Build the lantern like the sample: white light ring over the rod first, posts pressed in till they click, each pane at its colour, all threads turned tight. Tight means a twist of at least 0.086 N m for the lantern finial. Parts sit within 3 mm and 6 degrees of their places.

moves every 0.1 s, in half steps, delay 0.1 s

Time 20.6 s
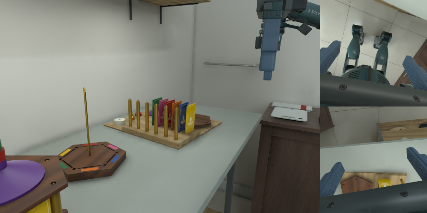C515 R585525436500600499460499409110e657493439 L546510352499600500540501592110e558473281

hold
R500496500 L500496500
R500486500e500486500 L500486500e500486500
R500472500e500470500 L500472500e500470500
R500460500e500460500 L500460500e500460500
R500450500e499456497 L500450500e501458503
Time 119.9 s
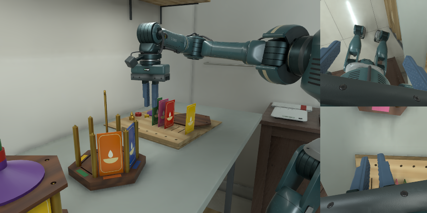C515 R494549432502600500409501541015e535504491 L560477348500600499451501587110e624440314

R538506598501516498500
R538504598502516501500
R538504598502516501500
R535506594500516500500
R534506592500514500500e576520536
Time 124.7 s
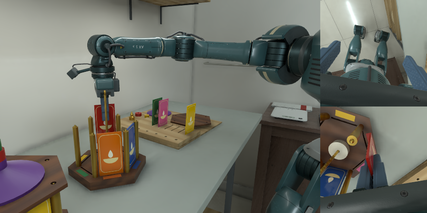C515 R458559422501600502470498595002e520504464 L560477348500600499451501587110e624441315

hold
hold
hold
R503504493499500497500
R506508483500500496500
R507508481
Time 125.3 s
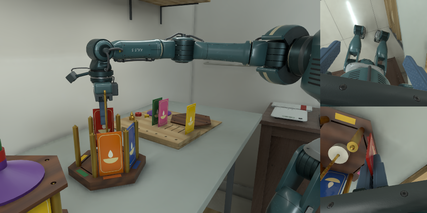C515 R458561421502600502470499595002e520505462 L560477348500600499451501587110e624441315

R505508485
R503506493498502499500
R502506496
R500504496
R501502494
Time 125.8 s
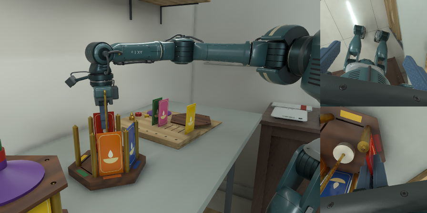C515 R459563418503600501471500596002e519506460 L560477348500600499451501587110e624441315

R503502495
R502500496
R501498498
R499500502
R497500501498498504500
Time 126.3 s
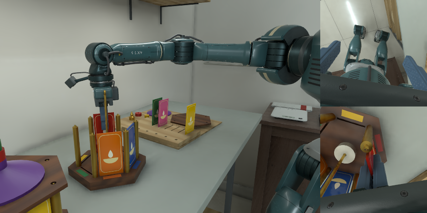C515 R459563417503600502471499596002e519506460 L560477348500600499451501587110e624441315

R497502501
R499504502498500504500
R502508501
R502512501501500503500
R503514499
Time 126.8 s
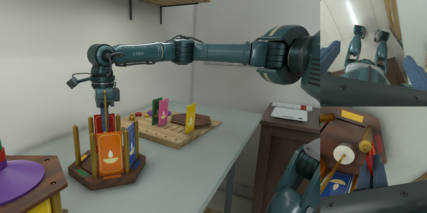C515 R459564417501600501470500595002e520507462 L560477348500600499451501587110e624441315

R503510499504500502500
R501506498
hold
hold
hold
R500502500500500500516
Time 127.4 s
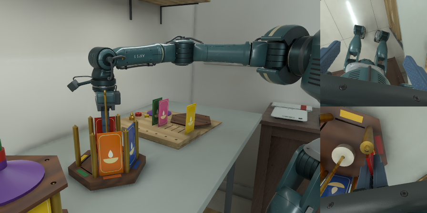C515 R460566417500600503470497595002e519507461 L560476348500600499451501587110e624441315

hold
hold
hold
R500488500
R500468500
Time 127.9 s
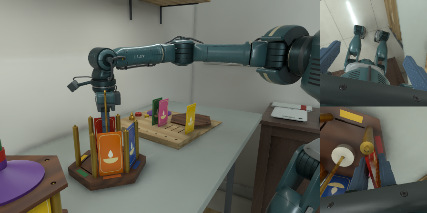C515 R460566417500600503470497595018e519507461 L560477348500600499451501587110e624441315

R500440500
R500416500
R517422510501496498500
R550454530501488498500
R574484549500482500497
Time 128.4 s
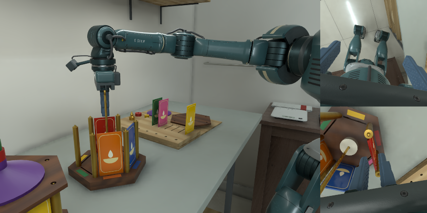C515 R461550417500600503469498595018e520501463 L560477348500600499451501587110e624441315

R585498554498478499500
R590504554499478497500e550504590
R591506555499478497500
R593508556499478497500
R593508556499478497500
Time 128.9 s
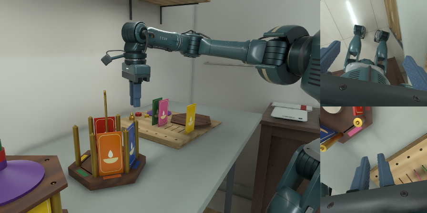C515 R483548432499600502451498587015e532502487 L560477348500600499451501587110e624441315

R591506555499478497500
R591506555499478497500
R589506556499478497500
R589508556499478497500
R588506553499478497500
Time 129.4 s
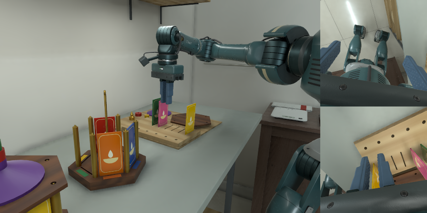C515 R505549445499600501436499577015e552508506 L560477348500600499451501587110e624441315

R586506552499478497500
R572504543499482497500e581526530
R553504532501486498500
R531502519501492498500
R512502508
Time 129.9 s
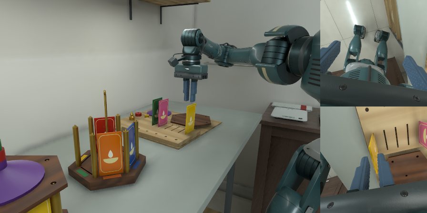C515 R528551460500600500422500563015e574514516 L560476348500600499451501587110e624441315

hold
hold
hold
R500514500503500504500
R498530499506500505500
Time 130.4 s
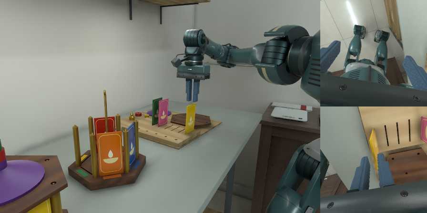C515 R529551461501600501421500562015e576514516 L560477348500600499451501587110e624441315

R497548501506500505500
R497560501
R499556502
R501542503e510506503
R499522502e507506503
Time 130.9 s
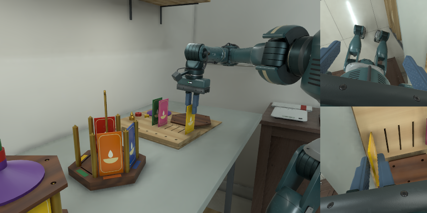C515 R529562461498600505421495562015e577513517 L560477348500600499451501587110e624441315

R500506500
hold
R500500500498500499485
hold
R500500500
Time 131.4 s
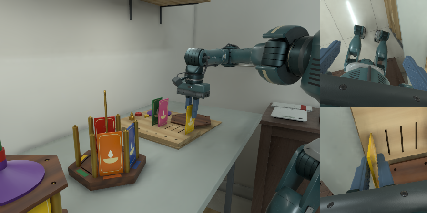C515 R529567461498600505421495562014e578514517 L560477348500600499451501587110e624441315

hold
hold
R501500498500500500500
hold
hold
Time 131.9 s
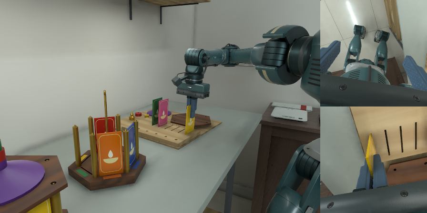C515 R528567461498600504422495562002e578514517 L560477348500600499451501587110e624441315

R501484498
R501468498
R503456499
R502452501
R500456500
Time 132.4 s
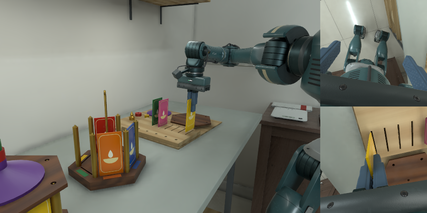C515 R529559461498600504422496562002e578514517 L560477348500600499451501587110e624441315

R498466499
R499482502
R499494502
hold
hold
hold
